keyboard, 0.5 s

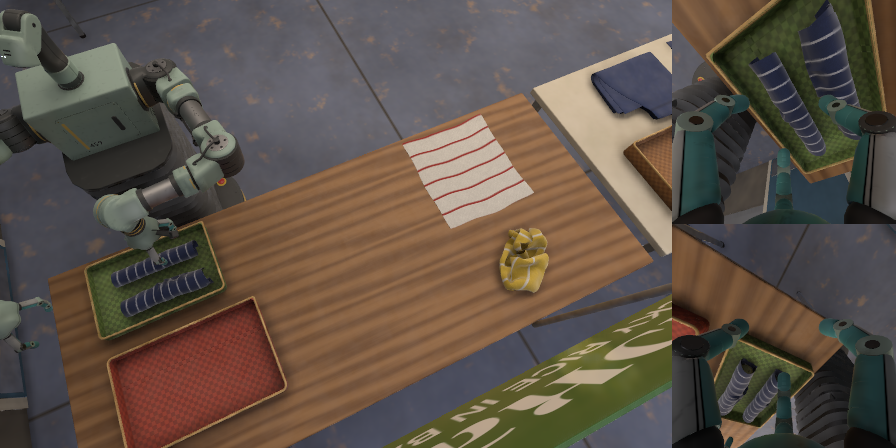R -798 1048 131, 0 100 0, -41 0 91, 89, tips 0 -52 147, 45 26 147, -45 26 147. L -508 1066 359, 0 100 -1, 41 0 -91, 88, tips 0 52 146, 45 -26 147, -45 -26 146. Base. Camera 1203, 0 93 37, 100 -1 0

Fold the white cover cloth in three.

R> d16 f4 w35 x28 thumb 0 17 1 index -13 -8 0 middle 13 -8 0 L> d11 f1 w17 x29 thumb 0 -16 0 index -14 8 0 middle 13 8 0
